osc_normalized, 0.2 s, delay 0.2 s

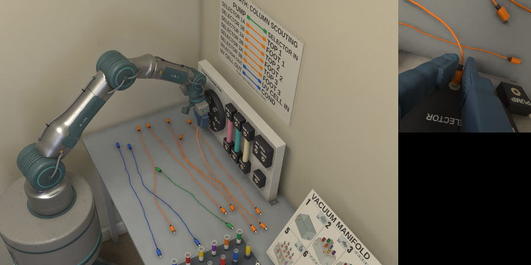R 721 15 93, 14 -2 -99, 17 99 0, 11. Base. Camera -201 -1169 1451, 44 58 -69, 79 -61 0

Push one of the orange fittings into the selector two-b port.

[0.000, 0.000, 0.001, 0.000, 0.000, 0.000, 0.88, 0.000, 0.000, 0.000]
